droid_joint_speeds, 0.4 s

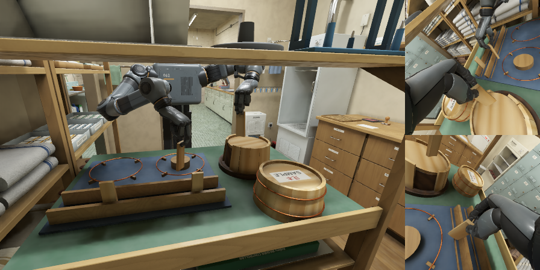R joints 43 36 -36 105 56 -74 4, 603 -39 985, 3 1 -100, 62 78 3, 6, tips 17 34 123, 24 56 124, 6 55 124, -13 42 57. L joints 95 103 -92 132 101 -39 4, 517 226 1077, 4 -4 -100, -74 67 -6, 6, tips 17 -35 123, 24 -57 125, 6 -58 124, -14 -42 56. Torso joints 665. Base. Camera 1246 -103 1227, -93 21 -32, 21 98 1

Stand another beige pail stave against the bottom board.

[0.33, -0.38, -0.23, -0.29, 0.43, -0.03, -0.66, 1.00, 0.000, 0.000, 0.000, 0.000, 0.000, 0.000, 0.000, 0.000, 0.000, 0.000, 0.000, 0.000, -0.07, 0.72, 0.00, -0.09, 0.91, -0.36, -1.39, 1.00, 0.000, 0.000, 0.000, 0.000, 0.000, 0.000, 0.000, 0.000, 0.000, 0.000, 0.000, 0.000, 0.000, 0.000, 0.000, 0.000]
